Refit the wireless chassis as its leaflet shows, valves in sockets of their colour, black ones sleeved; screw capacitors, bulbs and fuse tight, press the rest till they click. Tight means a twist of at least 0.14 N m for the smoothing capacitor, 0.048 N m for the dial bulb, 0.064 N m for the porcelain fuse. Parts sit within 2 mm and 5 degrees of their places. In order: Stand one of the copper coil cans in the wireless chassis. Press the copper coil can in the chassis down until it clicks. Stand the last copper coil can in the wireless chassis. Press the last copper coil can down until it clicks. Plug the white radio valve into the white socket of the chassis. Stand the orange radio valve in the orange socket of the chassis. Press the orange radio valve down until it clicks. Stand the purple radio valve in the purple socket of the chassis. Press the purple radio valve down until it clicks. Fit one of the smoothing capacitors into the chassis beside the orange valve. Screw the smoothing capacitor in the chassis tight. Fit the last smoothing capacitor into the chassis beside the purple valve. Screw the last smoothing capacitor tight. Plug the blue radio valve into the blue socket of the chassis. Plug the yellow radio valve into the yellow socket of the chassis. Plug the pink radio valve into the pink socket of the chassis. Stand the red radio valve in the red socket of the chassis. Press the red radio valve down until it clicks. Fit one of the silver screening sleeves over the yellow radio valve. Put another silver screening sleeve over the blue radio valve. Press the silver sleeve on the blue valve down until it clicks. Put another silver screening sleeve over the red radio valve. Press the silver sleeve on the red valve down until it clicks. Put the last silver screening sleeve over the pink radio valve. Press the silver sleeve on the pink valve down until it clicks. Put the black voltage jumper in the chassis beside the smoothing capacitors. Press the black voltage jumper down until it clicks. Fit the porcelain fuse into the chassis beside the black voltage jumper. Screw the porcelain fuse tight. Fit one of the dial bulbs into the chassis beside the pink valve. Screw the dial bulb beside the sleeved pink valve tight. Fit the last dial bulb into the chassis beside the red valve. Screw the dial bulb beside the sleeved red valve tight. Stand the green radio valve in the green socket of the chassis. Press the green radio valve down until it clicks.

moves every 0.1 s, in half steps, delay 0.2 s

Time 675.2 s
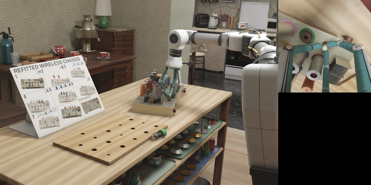C516 R543614651493600507462503407019t500484699i516506699m488510699e624542597

R491444443502498499500i501502501m498500501
R486460414503494500500t500497500i502503500m497501500
R479482381507486502500t500498500e537494496
R476496358509476505500t500498500m498501500e546500494
R474506342512468506500t500498500i502501500m497501500e545502492
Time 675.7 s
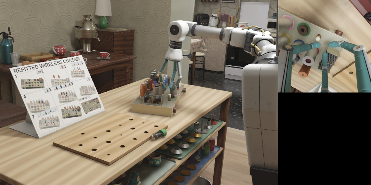C516 R541604640492599508465505406027t500480699i517510699m483510699e628539596

R472510336515464506500t500497500i503501500m497501500
R472512333518460506500t500497500i503502500m497501500
R472514333518460506500t500497500m498501500
R472516333518460506500t500497500i502502500m498502500
R472518333519460505500i502501500m497502500e478488505
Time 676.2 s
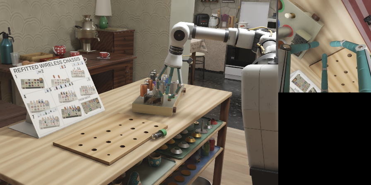C516 R535605608485597517488516402035t500476700i521512699m479512699e634540595

R472520333518460503500t500497500i503501500m497502500e458480502
R473522335520462502500i503501500m497501500e441474506
R473530338520464502500t500497500i503501500m498501500e418470506
R474536345520466502500e398470504
R476544363516472500500t500499500i501501500
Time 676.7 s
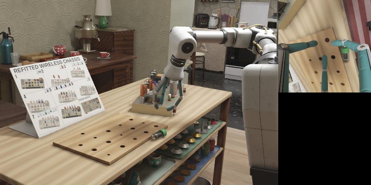C516 R528609576476594526514530406044t500472700i525514699m475514699e624536596

R479552387511480501500
R483556424
R489552455503494500500
R494536479
hold
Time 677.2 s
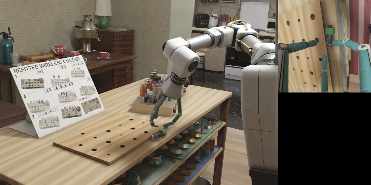C516 R523618556472591530526538411046t500470700i526515699m475515699e603534596

hold
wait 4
R502502499
R502504499
hold
hold
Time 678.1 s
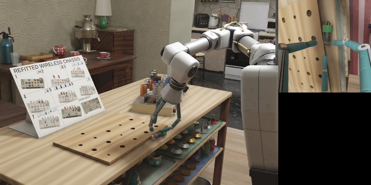C516 R523621555472591530527537411046t500470700i526515699m475515699e602535596

hold
R499516498
R497532502498502501500
R497546505e504514502
R495548507
R495542504
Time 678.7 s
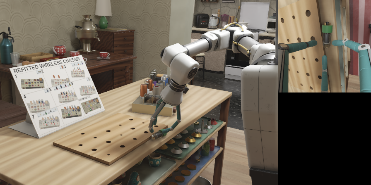C516 R523624555472591530526537411046t500470700i526515699m475515699e601537596

R495534504
hold
R499512498t500502500i498499500m501499500
R500506497t500505499i495497499m505497499
R500506497t500507498i492496498m508495498
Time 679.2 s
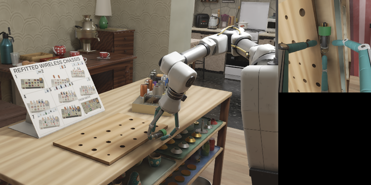C516 R522631557472591529526537411045t500470700i525514699m475515699e600539596

Rt500508498i490495498m510494498
Rt500507499i492495498m509495498
Ri495497499m506497499
Rt500503500i497498500m504498500
Rt500503499m503498499
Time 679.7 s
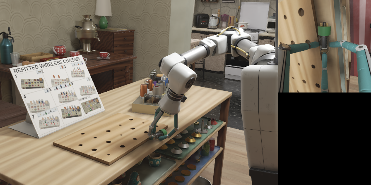C516 R522632557472591529526537411029t500478698i518510698m482510698e600539596

R500500497t500504499i496497499m504497499
R500492497
R500480497
R502464496i495497498
R503454495m505497498
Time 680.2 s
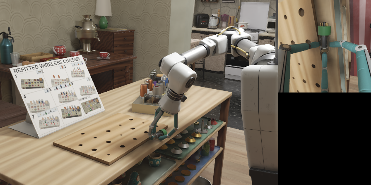C516 R522630557472591529526537411029t500478698i518511698m482510698e600539596

R505450493t500504499i495496498
R505454493
R502468493m504498499
R502482496
R502494496
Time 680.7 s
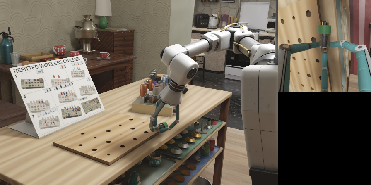C516 R522621556472591529526537411028t500478698i518510698m483509698e603535596

hold
Rm503498499
hold
R502496503
R504486512499500498500e527492499
R510480535498498494500t500503499i497497499m502499500e552490502
